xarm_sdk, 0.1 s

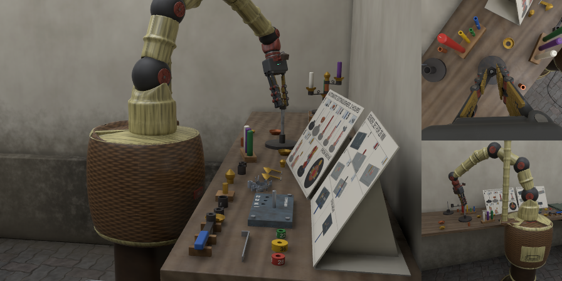R 293 575 182, 28 -19 -94, -57 -82 0, 23. Camera 945 -1457 499, -42 88 -22, 90 43 -1
arm.set_servo_cartesian([292.7, 574.9, 182.4, -179.9, -20.0, -34.8])
arm.set_gripper_position(151)

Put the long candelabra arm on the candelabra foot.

arm.set_servo_cartesian([292.3, 574.1, 172.7, -179.8, -19.9, -34.8])
arm.set_gripper_position(0)
